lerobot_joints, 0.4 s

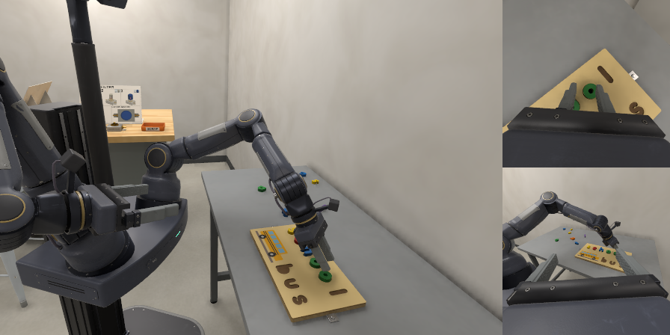R joints 25 -16 -22 130 56 86 50, 295 -225 293, 51 84 -17, 86 -52 4, 110. L joints 2 63 41 78 92 -48 56, 656 -6 59, 54 -13 -83, -25 -97 -1, 35. Torso joints 504. Base. Camera 581 -654 558, -21 91 -36, 97 24 5
{"right_j1.pos": 24.9, "right_j2.pos": -16.4, "right_j3.pos": -22.2, "right_j4.pos": 130.5, "right_j5.pos": 55.6, "right_j6.pos": 85.7, "right_j7.pos": 50.2, "right_grip.pos": 100, "left_j1.pos": 2.5, "left_j2.pos": 63.3, "left_j3.pos": 41.0, "left_j4.pos": 77.7, "left_j5.pos": 91.6, "left_j6.pos": -48.3, "left_j7.pos": 55.6, "left_grip.pos": 32, "t1.pos": 504.4, "forward.pos": 0.0, "left.pos": 0.0, "turn_left.pos": 0.0}

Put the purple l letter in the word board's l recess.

{"right_j1.pos": 24.9, "right_j2.pos": -16.4, "right_j3.pos": -22.2, "right_j4.pos": 130.5, "right_j5.pos": 55.6, "right_j6.pos": 85.6, "right_j7.pos": 50.2, "right_grip.pos": 100, "left_j1.pos": 5.6, "left_j2.pos": 55.5, "left_j3.pos": 38.4, "left_j4.pos": 82.6, "left_j5.pos": 92.0, "left_j6.pos": -52.8, "left_j7.pos": 68.9, "left_grip.pos": 32, "t1.pos": 504.4, "forward.pos": 0.1, "left.pos": -0.1, "turn_left.pos": 0.0}
